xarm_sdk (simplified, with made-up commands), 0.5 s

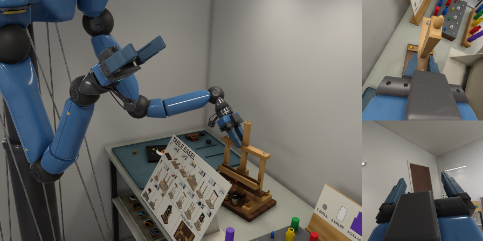R 527 -279 766, 80 -12 59, -14 -99 0, 94. L 620 375 266, 64 -30 -71, -43 -90 0, 29. Base. Camera 892 -984 943, -34 85 -40, 92 38 3
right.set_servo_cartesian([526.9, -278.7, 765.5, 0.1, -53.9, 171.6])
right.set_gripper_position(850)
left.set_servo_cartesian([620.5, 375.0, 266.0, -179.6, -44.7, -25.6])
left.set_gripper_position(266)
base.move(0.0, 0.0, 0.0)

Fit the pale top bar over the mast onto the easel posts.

right.set_servo_cartesian([527.3, -278.3, 765.6, 0.2, -53.9, 171.6])
left.set_servo_cartesian([620.7, 374.8, 265.6, -179.5, -44.7, -25.6])
left.set_gripper_position(411)
base.move(0.0, -0.1, 0.0)
